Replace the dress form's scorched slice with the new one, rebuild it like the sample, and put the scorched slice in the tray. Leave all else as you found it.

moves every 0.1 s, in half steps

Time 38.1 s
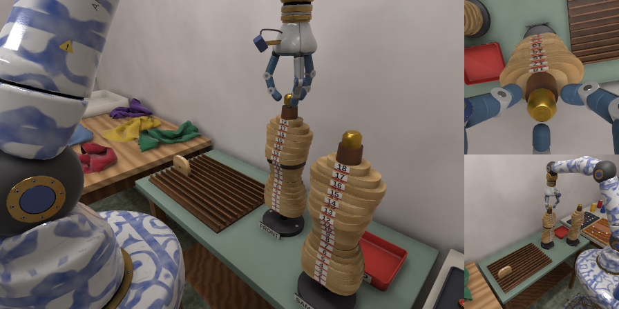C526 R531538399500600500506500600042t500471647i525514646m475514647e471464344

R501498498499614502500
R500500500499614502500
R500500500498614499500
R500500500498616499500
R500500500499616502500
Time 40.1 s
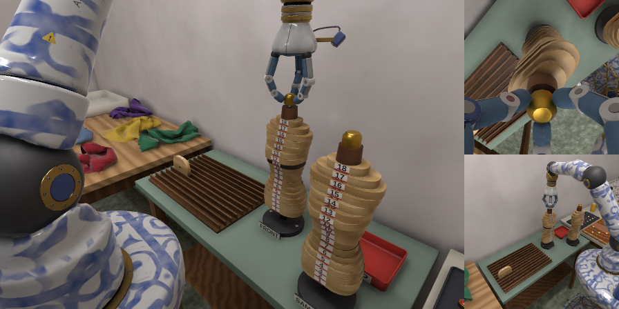C526 R530538399500600500448500415026t500479646i519510646m481511646e461467357

Rt500523487i470484479m530482479
R500500500500492500500t500530480i463479468m537478468
R500498500500454500500t500526483i466481472m534480472
R500498500501412498500t500524485i468482475m533481474
R500496500501390498500t500523486i470483477m532482476
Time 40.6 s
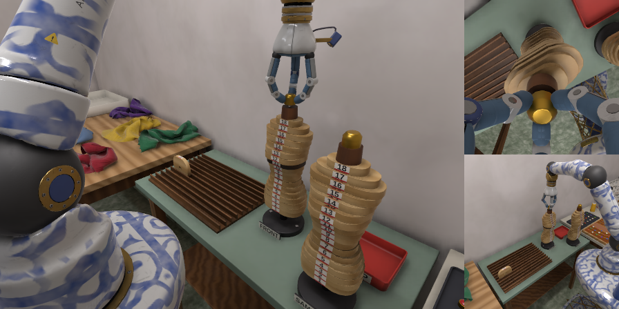C526 R531539399500600500477500403021t500482644i516509644m483509645e462467356

R500496500501386498500
R501496498500386500500t500522487i471483478m531483477
R501496498502386501500
R501496498503386499500
R501496498503386499500t500522487i472484479
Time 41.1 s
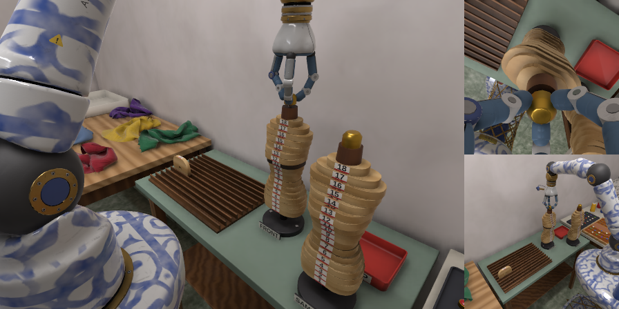C526 R530539399500600500572500431021t500482644i516509644m483509645e465465351

R501496498501386498500
R501496498501386498500m530483478
R501496498502386501500
R503496499502386501500
R503496499502386501500
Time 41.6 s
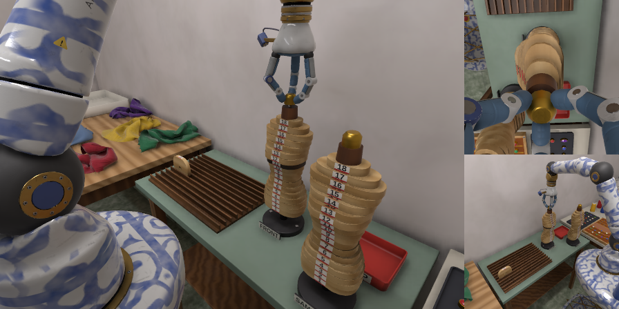C526 R530538399500600500596500527021t500482644i516508644m483509645e468464348

R501496498501386498500
R500496500501384498500
R500496500502384501500
R503496499502386501500
R503496499500386500500
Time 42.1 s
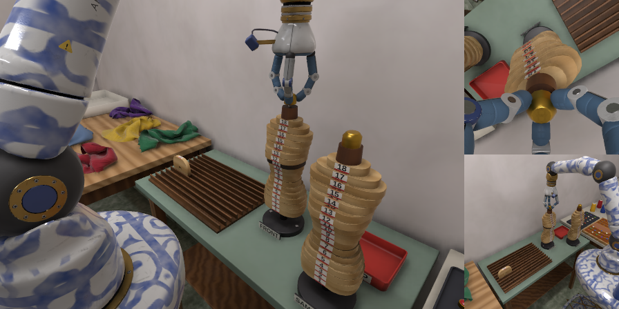C526 R530538399500600500526500597021t500482644i517508645m484509645e471464344

R500496500501386498500
R500496500502386501500
R500496500502386501500e507500494
R502494501500386500500
R500494500501386498500
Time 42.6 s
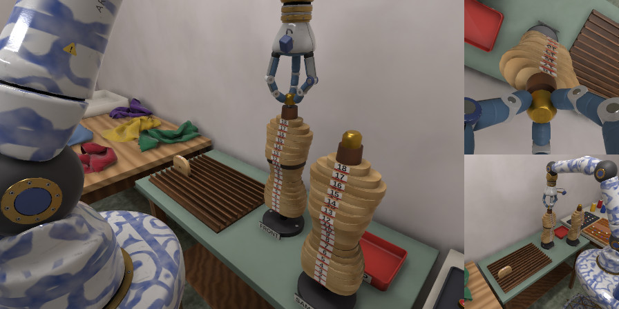C526 R530538399500600500430500572021t500482644i516508645m484509645e473464342

R500494500501386498500
R500492500502386501500
R500492500500384500500
R500494500500386500500
R500498500500394500500
